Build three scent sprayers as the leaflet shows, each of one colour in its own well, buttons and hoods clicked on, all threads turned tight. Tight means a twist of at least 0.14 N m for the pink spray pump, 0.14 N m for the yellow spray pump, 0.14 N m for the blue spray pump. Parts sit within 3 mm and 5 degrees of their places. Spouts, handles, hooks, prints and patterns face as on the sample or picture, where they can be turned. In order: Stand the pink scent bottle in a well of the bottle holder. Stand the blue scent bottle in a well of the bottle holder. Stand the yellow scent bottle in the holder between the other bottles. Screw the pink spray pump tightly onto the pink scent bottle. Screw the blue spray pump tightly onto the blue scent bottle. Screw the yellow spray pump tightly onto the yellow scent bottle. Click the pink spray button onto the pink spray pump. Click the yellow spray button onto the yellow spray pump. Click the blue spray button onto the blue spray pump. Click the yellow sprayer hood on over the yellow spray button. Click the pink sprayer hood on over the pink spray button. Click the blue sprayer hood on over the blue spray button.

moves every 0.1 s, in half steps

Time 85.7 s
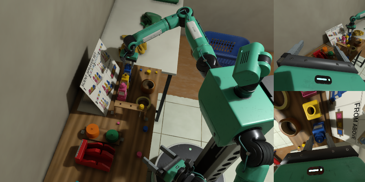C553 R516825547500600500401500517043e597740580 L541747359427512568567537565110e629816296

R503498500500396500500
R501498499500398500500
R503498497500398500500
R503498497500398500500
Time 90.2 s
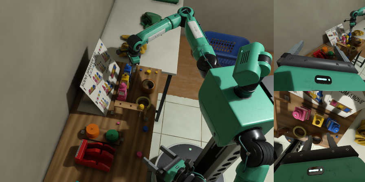C553 R521808527500600501457500590050e597739580 L541747358427513568567537565110e630816296

R526490420500426500500
R526492420500426500500
R526494420500428500500
R525498421500428500500
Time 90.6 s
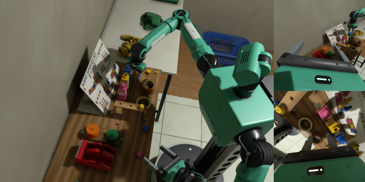C553 R526807510500600501416499554050e590743578 L541747358427512568567537565110e630816296

R525500421500428500500
R526500420499426499500e444526480
R526502420499426499500e441524475
R525504421500428500500
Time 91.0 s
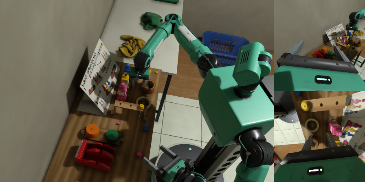C553 R531808493500600501400500502050e579749574 L541747358427513568567537565110e630816296

R526510420500428500500
R525512421500428500500
R523516423500428500500
R522524427500428500500
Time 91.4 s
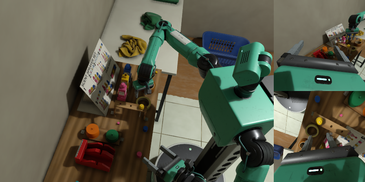C553 R536811476500600501413500450050e565756565 L541747358427512568567537565110e630816296

R522532436499432499500
R516534457499448499500
R509528479499466501500
R504516493499482501500
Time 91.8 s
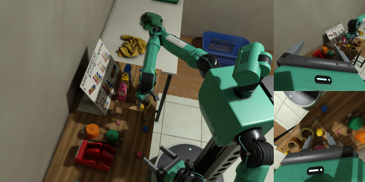C553 R538818468500600501436500423050e558763559 L541747358427512568567537565110e630816296

hold
hold
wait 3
R503498503
hold
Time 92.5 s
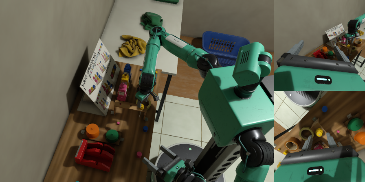C553 R538818468500600500437500423050e558763559 L541747358427512568567537565110e630816296

R501500501
hold
hold
R503510500
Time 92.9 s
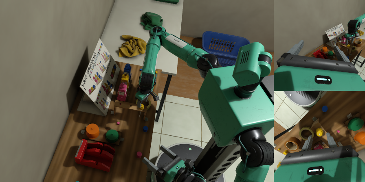C553 R538819469500600500437500423050e558763559 L541747358427512568567537565110e630816296

R503524500
R501534499
R501538499
R503534500
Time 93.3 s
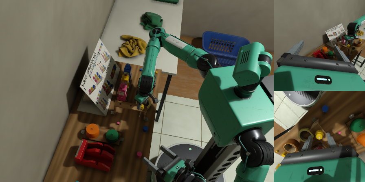C553 R538825468500600500437500423050e559766558 L541747358427512568567537565110e630816296

R503524500
R503512500
hold
hold
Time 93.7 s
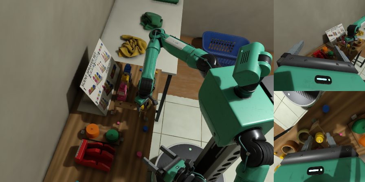C553 R538829468500600500437500423050e559767558 L541747358427512568567537565110e630816296

hold
R500498500500500500460
R500498500501500499460
R503498500500500500460
R503498500500500500490
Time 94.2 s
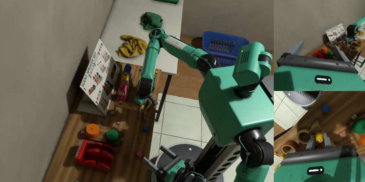C553 R538829468500600501437500423030e559767558 L541747358427512568567537565110e630816296

R503490500500500500490
R503472500500500500490
R501448501500498500500e494476503
R501424501501494501500
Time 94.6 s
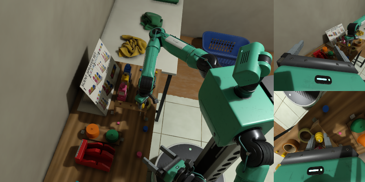C553 R538823469500600501437500422030e558764559 L541747358427512568567537565110e630816296

R503404500501488501500
R503396500500480500500
R499402507500476500500
R492414520501476499500
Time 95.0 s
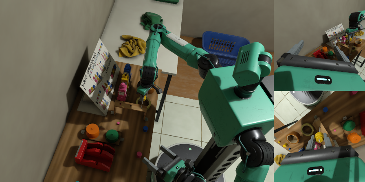C553 R538802469499600500448500415030e557757559 L541747358427512568567537565110e630816296

R484430543501476499500
R471448569500474500500
R464462587500472500500
R459472596500472500500
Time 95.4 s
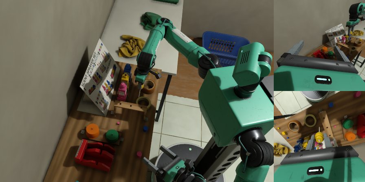C553 R532790482500600500465500406030e567751567 L541747358427512568567537565110e630816296

R456480596500472500500
R457486595501472501500
R456490596501472501500
R459494596501472501500
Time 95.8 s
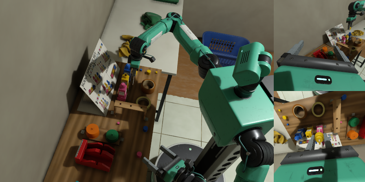C553 R522787503500600500485500401030e581746574 L541747358427512568567537565110e630816296

R460498595501472501500
R460504592501472501500
R467512576500476500500
R477518550501484499500
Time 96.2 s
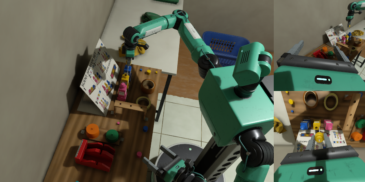C553 R514789523500600499505499400030e588743577 L541747359427512568567537565110e630816296

R489516526503490500500
hold
R503498500
hold
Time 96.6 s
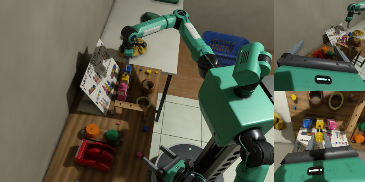C553 R512791526500600501509501400030e589743578 L541747358427512568567537565110e630816296

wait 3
R503498497
hold
R503498497
hold
hold
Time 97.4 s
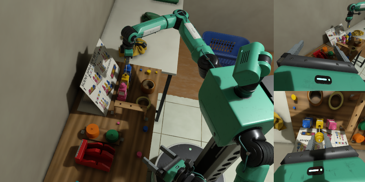C553 R512791526500600501509501400030e589743577 L541747359427512568567537565110e630816296

R503514497
R501534499
R501560499499500501500
R501576499
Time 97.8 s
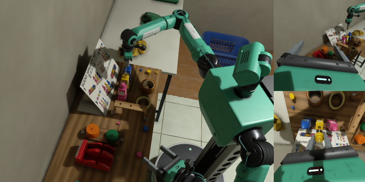C553 R512798526500600500509500400030e589743578 L541747358427512568567537565110e630816296

R504584498
R503580500
R501560499
R503540497500500500500
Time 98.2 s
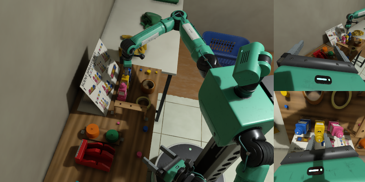C553 R512815526500600500509500400030e588745577 L541747359427513568567537565110e630816296

R503516497
hold
R503498500
hold
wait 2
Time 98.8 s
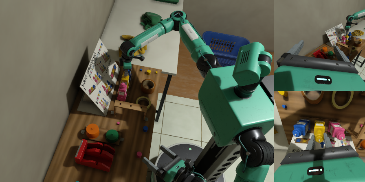C553 R512818526500600500509500400030e588745577 L541747359427512568567537565110e630816296

R506504500499500516500
R508512500498500528500
R510510498497500527500
R504504498498500517500
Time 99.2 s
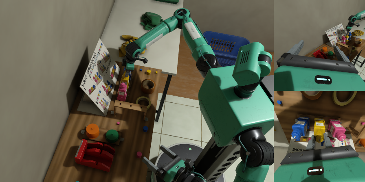C553 R513820526486599499509501400030e594741579 L542747359427512568567537565110e630816296

R499502499497500509500
R494500497
R496498499
R497498497501500499500
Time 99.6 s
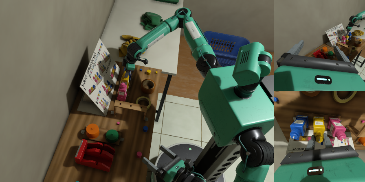C553 R512821526482598498509500400030e595741579 L541747358427513568567537565110e630816296

R499500499503500489500
R499504499504500479500
R501504499504500476500
R504502498502500480500
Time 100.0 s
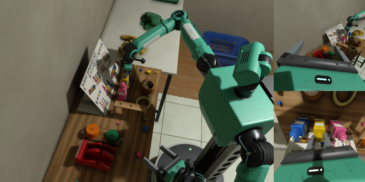C553 R511822526495600500509500400030e589745577 L541747358427513568567537565110e630816296

R506500500500500489500
hold
hold
hold
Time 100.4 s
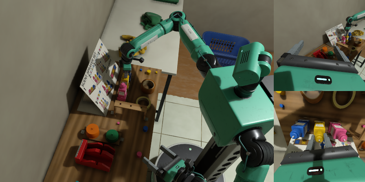C553 R512822526500600500509500400030e587746577 L541747359427512568567537565110e630816296

R501504499
R501510499501504499500
R504508498501522499500
R504502498500546500500
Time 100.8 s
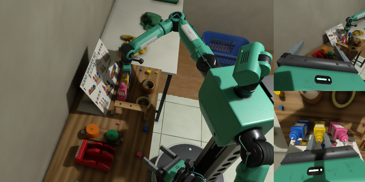C553 R511823526500600500502500400030e586747577 L541747358427512568567537565110e630816296

R504502498500574500500
R503502500500594500500
R503502500500604500500
R503502500499608499500
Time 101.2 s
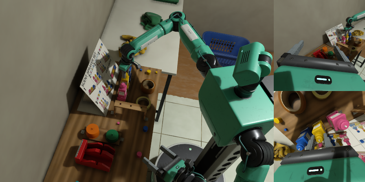C553 R512823526500600501442500418030e587746577 L541747358427512568567537565110e630816296

R503502500499608499500
R503502500500610500500
R501502499500610500500
R501502499500610500500
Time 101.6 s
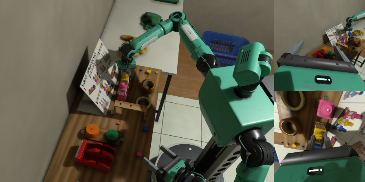C553 R512823526500600501401500485030e587747577 L541747358427512568567537565110e630816296

R503502500500608500500
R503502500500608500500
R503502500500608500500
R501502499500608500500
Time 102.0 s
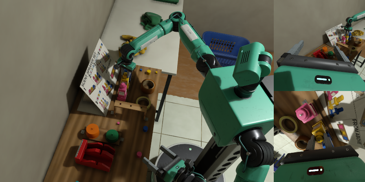C553 R512824526500600501420500560030e587747577 L541747358427512568567537565110e630816296

R501502499500608500500
R503502500500610500500
R503502500500610500500
R503502500500608500500
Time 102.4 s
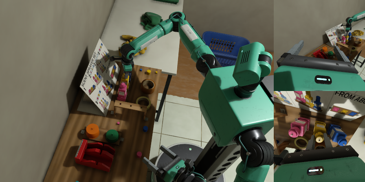C553 R512824526500600501488499599030e587747577 L541747358427512568567537565110e630816296

R501502499500606500500
R501502499500608500500
R503502500500610500500
R503502500500610500500
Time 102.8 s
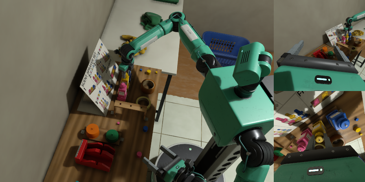C553 R512824526500600500562500579030e587747577 L541747358427512568567537565110e630816296

R501502499500608500500
R501502499500608500500
R503502500500608500500
R503502500500608500500
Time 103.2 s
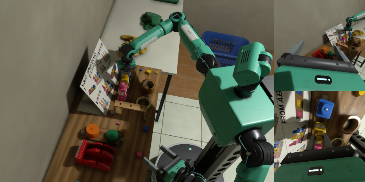C553 R512824526500600500599500511030e587747577 L541747358427512568567537565110e630816296

R503502500500608500500
R501502499500600500500
R501502499500564500500
hold
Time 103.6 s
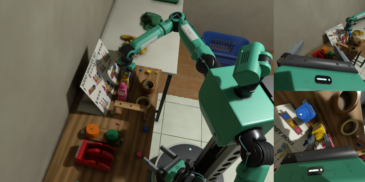C553 R512824526500600500585500447030e587747577 L541747358427512568567537565110e630816296

R503502500500504500500
hold
R503502500500498500513
R503502500500478500500
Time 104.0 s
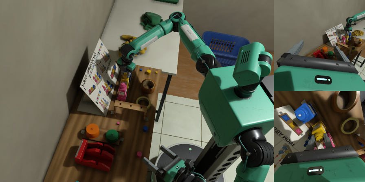C553 R512824526500600500584500446041e587747577 L541747358427512568567537565110e630816296

R501500499500456500500
R501496499500428500500
R503496497500408500500
R504498498499398501500
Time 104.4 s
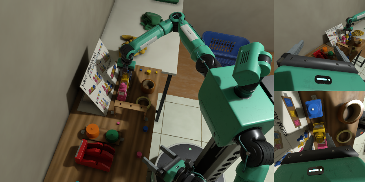C553 R512824526501600500600500492043e586747577 L541747359427512568567537565110e630816296

R503498500499398501500
R503498500501396501500
R501498499501398501500
R501496499500396500500
